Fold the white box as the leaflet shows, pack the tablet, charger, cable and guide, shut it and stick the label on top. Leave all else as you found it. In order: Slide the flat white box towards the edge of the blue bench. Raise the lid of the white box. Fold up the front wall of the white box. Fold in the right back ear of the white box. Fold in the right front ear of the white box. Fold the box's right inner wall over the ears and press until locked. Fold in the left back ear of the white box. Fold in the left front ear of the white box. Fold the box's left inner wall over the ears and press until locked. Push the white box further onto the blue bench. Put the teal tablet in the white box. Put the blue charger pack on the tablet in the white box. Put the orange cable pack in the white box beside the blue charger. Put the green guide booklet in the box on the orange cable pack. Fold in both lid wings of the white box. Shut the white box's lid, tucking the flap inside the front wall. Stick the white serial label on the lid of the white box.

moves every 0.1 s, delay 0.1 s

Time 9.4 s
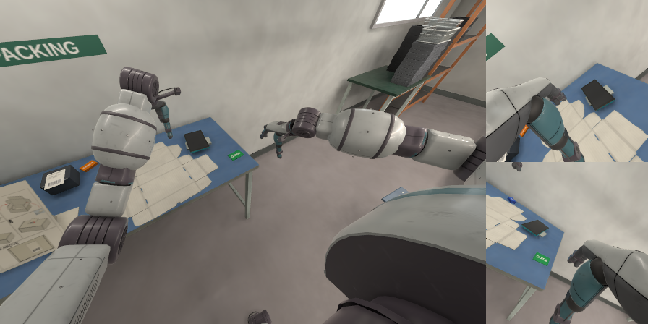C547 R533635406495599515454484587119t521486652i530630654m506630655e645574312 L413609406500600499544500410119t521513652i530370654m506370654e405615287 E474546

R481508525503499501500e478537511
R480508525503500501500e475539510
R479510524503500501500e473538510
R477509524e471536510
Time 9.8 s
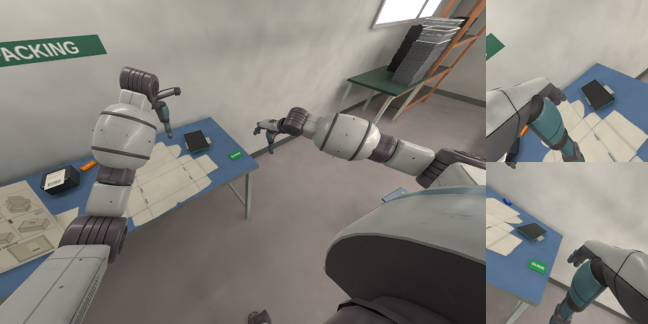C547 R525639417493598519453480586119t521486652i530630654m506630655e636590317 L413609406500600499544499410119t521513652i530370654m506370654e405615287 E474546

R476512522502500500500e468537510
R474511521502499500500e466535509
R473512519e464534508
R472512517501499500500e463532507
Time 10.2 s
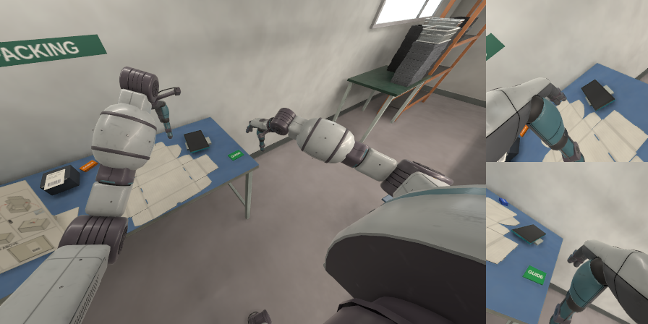C547 R515643427492597521453478585119t521486652i530630654m506630655e622605321 L413609406500600499544499410119t521513652i530370654m506370654e405615287 E474546

R470514515e461530507
R468513514501499500500e460528507
R467513512500498500500e459526506
R466514509499498499500e458524504
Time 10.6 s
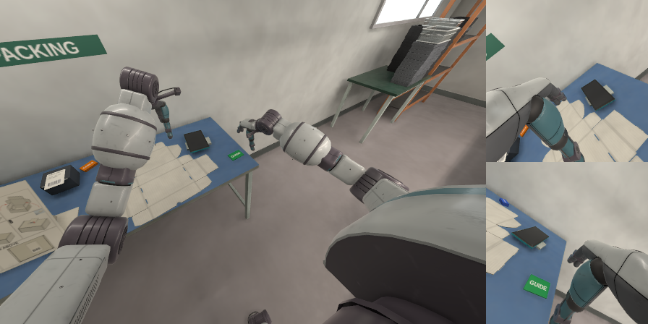C547 R502649434491597521451477584119t521486652i530630654m506630655e605618325 L413609406500600499544500410119t521513652i530370654m506370654e405614287 E474546

R465513508500498499500e458521504
R464513505500498499500e458519503
R464514503499497499500e459518502
R464511502498497500500e459515502
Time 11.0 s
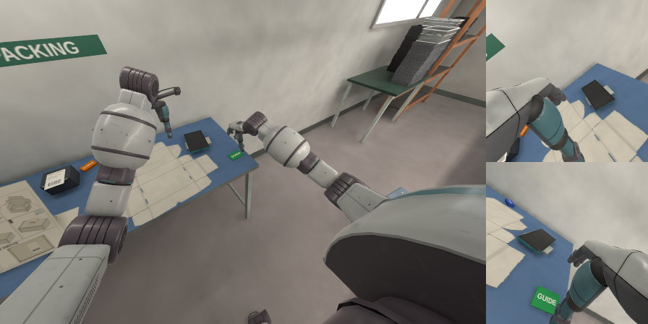C547 R487655437492598519448480583119t521486652i530630654m506630655e587627327 L413609406500600499544499410119t521513652i530370654m506370654e405615287 E474546

R464510500498497500500e460513500
R464510498499497499500e461511499
R464509497499497499500e463509499
R465509495498497499500e465508499
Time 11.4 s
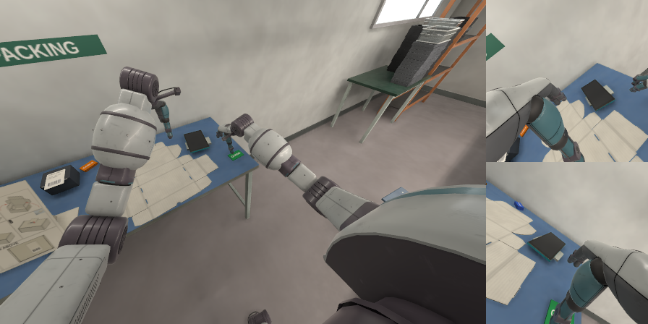C547 R471660437492598515444483581119t521486652i530630654m506630655e569633328 L413609406500600499544500410119t521513652i530370654m506370654e405615287 E474546

R467509494498496499500e467507498
R469507494499496499500e469505498
R471505494499497499500e471504498
R473506493499497499500e473503497
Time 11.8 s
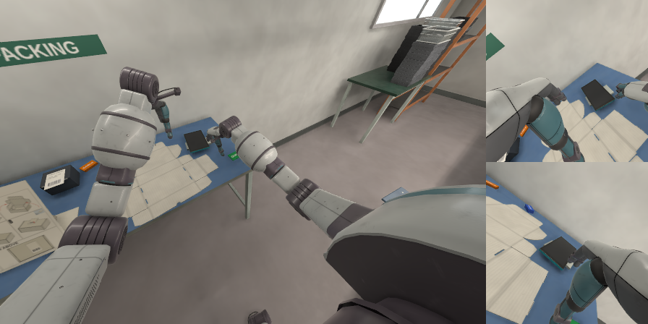C547 R457663435492599512439486578119t521486652i530630654m506630655e555635327 L413609406500600499544500410119t521513652i530370654m506370654e405615287 E474546

R475506493499497500500e476503497
R477502494499497500500e479501498
R480503494499497500500e481501498
R484503495499498500500e484501498
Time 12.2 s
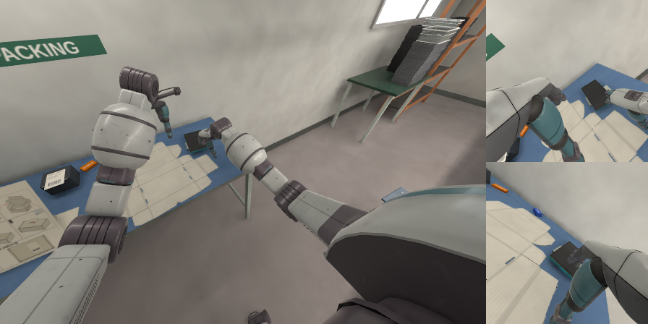C547 R446666432493599510435488575119t521486652i530630654m506630655e544636327 L413609406500600499544500410119t521513652i530370654m506370654e405614287 E474546

R487502496499499500500e487500499
R490502496499499499500e491500499
R493502497e494500499
R496501498500499500500e497500499
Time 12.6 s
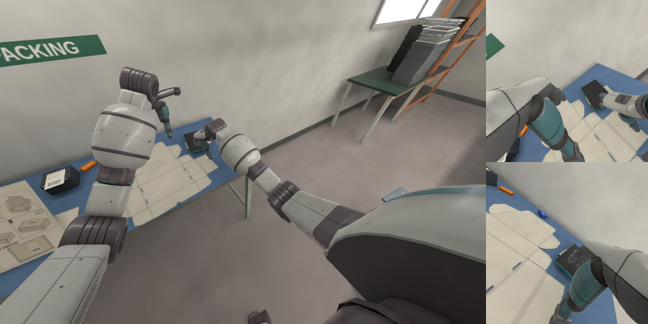C547 R440667430493599508434490574119t521486652i530630654m506630655e538636326 L413609406500600499544500410119t521513652i530370654m506370654e405615287 E474546

hold
hold
hold
hold
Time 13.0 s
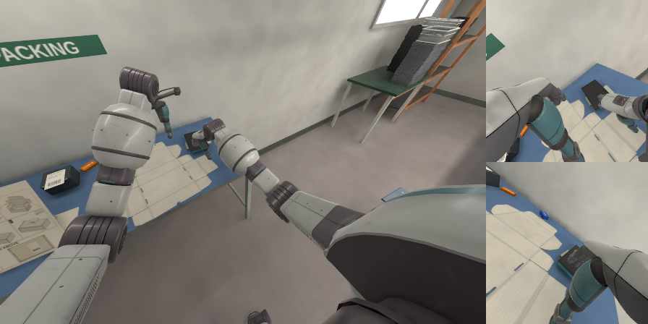C547 R438667430493599508433490573119t521486652i530630654m506630655e538636326 L413609406500600499544500410119t521513652i530370654m506370654e405615287 E474546

Rt501500500i500501500
Rt525515503i501509497m500505500
Rt562551494i504527486m500517496
Rt572586472i506537476m500535490
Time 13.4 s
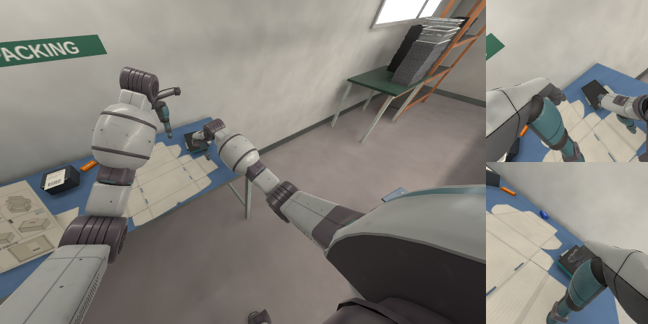C547 R439667430493599508433490573119t537494654i531635652m506634654e538636326 L413609406500600499544500410119t521513652i530370654m506370654e405615287 E474546

Rt541606448i506533475m501545480
Rt494591447i503518484m501533482
Rt474555467m500518486
Rt480522488i501503497m500507493
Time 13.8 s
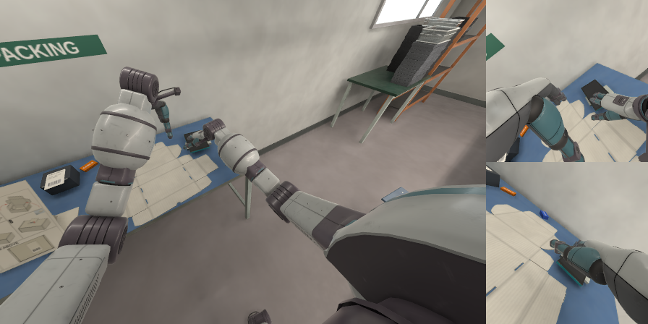C547 R439667430493599508433490573044t591613600i537672625m506681635e538636326 L413609406500600499544500410119t521513652i530370654m506370654e405615287 E474546

Rt491503501i501496503m500489508
Rt493490514i502483514m500429525
Rt484482519i503478518m501377493
Rt474477517i502472518m501388441
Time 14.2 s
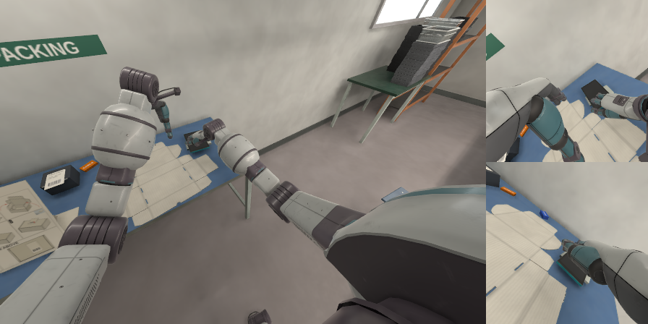C547 R439667430493599508433490573011t573618604i538663634m506636655e538636326 L413609406500600499544500410119t521513652i530370654m506370654e405615287 E474546

Rt475483510i502482511m503442428
Rt483492502i500487506
Rt494497499i500494503
Rt499497500m500501495
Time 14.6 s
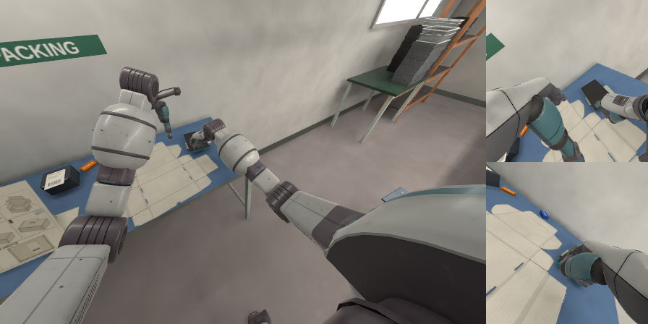C547 R439667430493599508433490573000t544599617i540639648m507549583e538636326 L413609406500600499544500410119t521513652i530370654m506370654e405615287 E474546

Ri500498501 L499501499
L494504496e488499494
L487510491499499500500e474497487
L477517484499498499500e463497478
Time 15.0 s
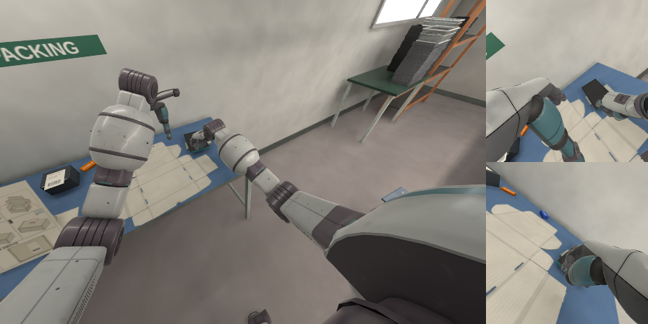C547 R438667430493599508433490573000t545596617i540636650m507550580e537636326 L411610405499600499544499410119t521514652i530370654m506370654e403614286 E474546

L469523478499497498500e467504472
L464526475499497498500e475512470
L463528474498497498500
L463529474498497498500
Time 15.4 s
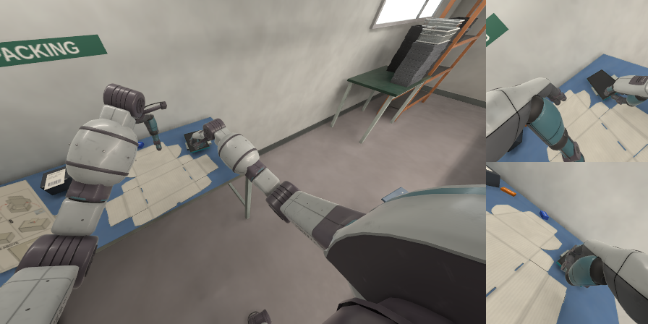C547 R439667430493599508433490573000t545596617i540636650m507550580e538636326 L398620395501600497548497412119t521514652i530370654m506370654e390616275 E474546

L463527474498496499500
L463527473498496499500
L463529473498497499500
L462529474498497499500
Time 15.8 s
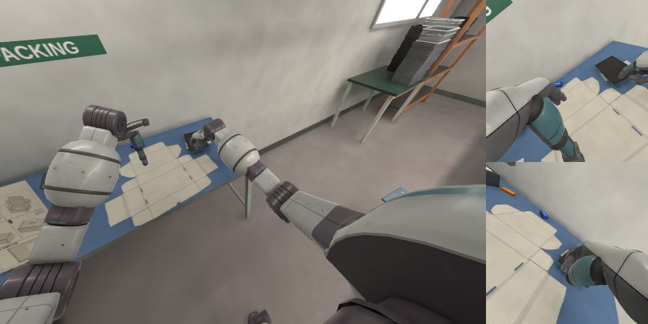C547 R439667430493599508433489573000t545596617i540636650m507550580e538636326 L382632384503600495552494415119t521514652i530370654m506370654e383623262 E474546

L462528474498497499500
L463527474498496499500
L464528474498496499500e487505470
L463528474498497499500
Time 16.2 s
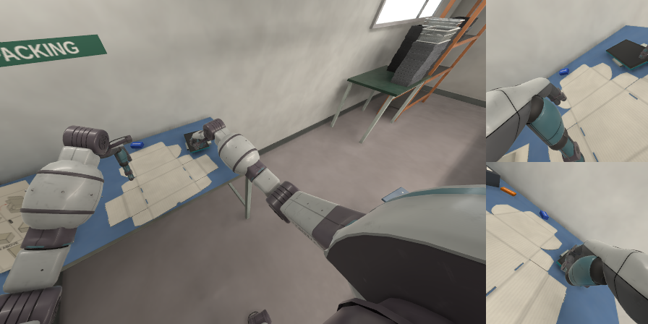C547 R439667430493599508433489573000t545596617i540636650m507550580e538636326 L366644372505600492556491418119t521514652i530370654m506370654e377627249 E474546

L462528474498497499500
L464529474499497498500
L465526475499497499500
L471521479499497500500
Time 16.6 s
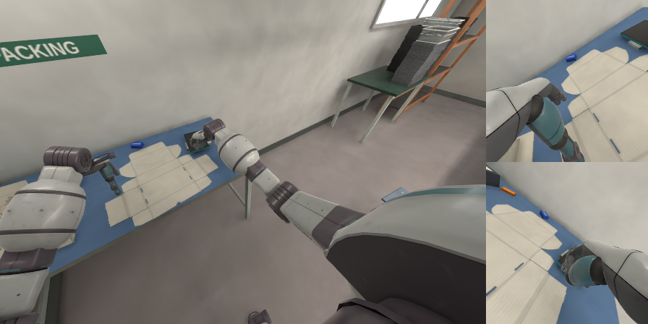C547 R439667430493599508433490573000t545596617i540636650m507550580e538636326 L350656361508599490559487420119t521514652i530370654m506370654e373629237 E474546

L479516485499498500500
L489509492499499500500
hold
hold
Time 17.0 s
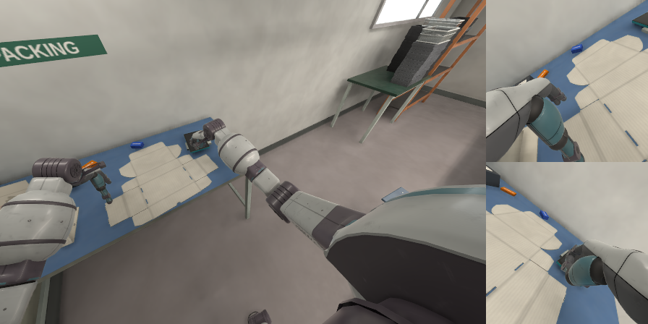C547 R439667430493599508433490573000t545596617i540636650m507550580e538636326 L342662356509599489561486422119t521514652i530370654m506370654e371629230 E474546

hold
hold
hold
E510498
E534492
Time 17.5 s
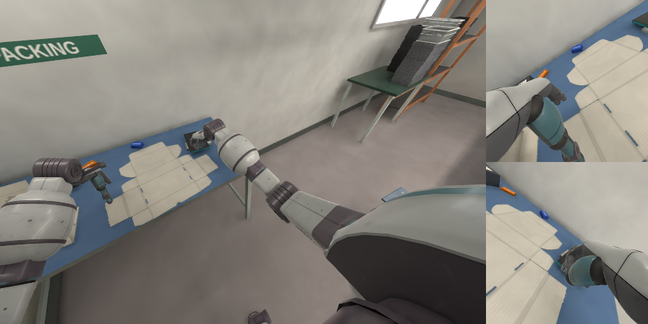C547 R439667430493599508433490573000t545596617i540636650m507550580e538636326 L343662356508599489561486422119t521514652i530370654m506370654e371629231 E474546

E568483
E599475
E618471
E620471
